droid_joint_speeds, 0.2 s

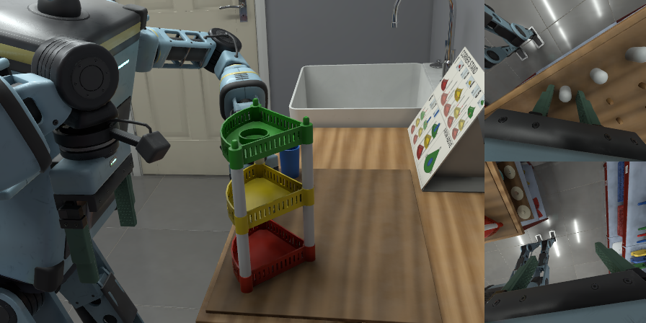R joints 113 89 -70 138 -70 107 -128, 268 -373 327, 0 0 -100, 0 -100 0, 110. L joints 84 61 -101 126 -118 73 26, 327 266 28, 0 1 -100, 70 71 0, 42. Torso joints 479. Base. Camera 551 -901 676, -19 89 -41, 98 18 -7

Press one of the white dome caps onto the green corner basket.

[0.00, 0.00, 0.00, 0.00, 0.00, 0.00, 0.00, 0.00, 0.00, 0.00, 0.00, -0.01, 0.00, 0.00, 0.00, 0.61, 0.000, 0.000, 0.000, 0.00]
